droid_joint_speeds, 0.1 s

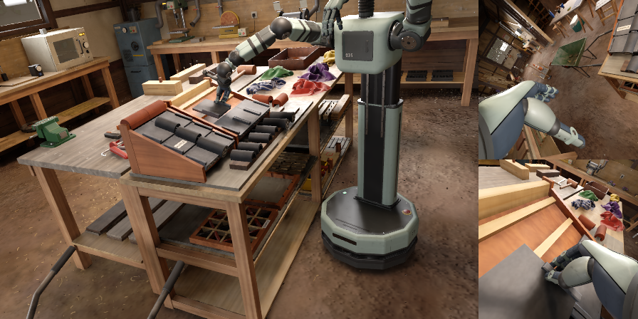R joints 111 -1 -44 69 -9 -56 155, 527 -509 991, 31 -35 -88, -91 -38 -17, 6, tips 13 26 105, 18 45 106, 3 45 105, -10 45 102. L joints 158 15 54 82 67 -33 -26, 519 117 1313, 0 0 -100, -100 0 0, 81, tips 13 10 103, 18 -89 104, 3 -89 105, -11 -90 102. Torso joints 776. Base. Camera 1637 796 1516, -60 -66 -44, -69 71 -14

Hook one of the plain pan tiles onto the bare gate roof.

[-0.19, 0.12, 0.07, -0.19, 0.06, 0.03, 0.02, 1.00, 0.000, 0.000, 0.000, 0.000, 0.000, 0.000, 0.000, 0.000, 0.000, 0.000, 0.000, 0.000, 0.00, -0.01, 0.00, 0.00, 0.00, 0.00, 0.00, 0.00, 0.000, 0.000, 0.000, 0.000, 0.000, 0.000, 0.000, 0.000, 0.000, 0.000, 0.000, 0.000, 0.000, 0.000, 0.000, 0.00]
